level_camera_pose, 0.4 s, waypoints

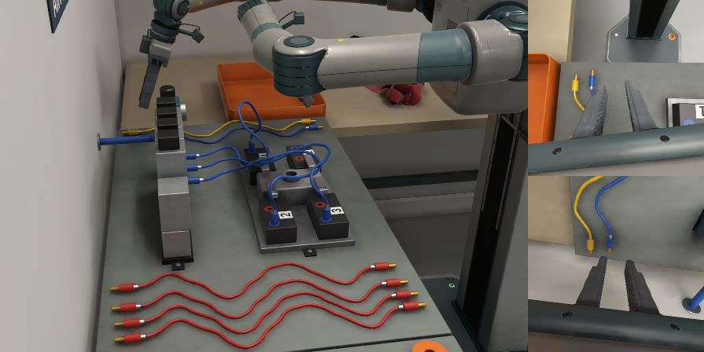R -302 622 1527, -33 94 -5, 15 0 -99, 29. L 104 622 1538, 48 87 14, 30 -2 -95, 30. Base. Camera 1583, 0 48 88, 100 0 0
R425655632467594495515500401029 L526656635548587514530498405030 B500500500

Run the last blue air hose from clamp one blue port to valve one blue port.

R419670636466594495515500401029 L531663647573565522529499404030 B500501500
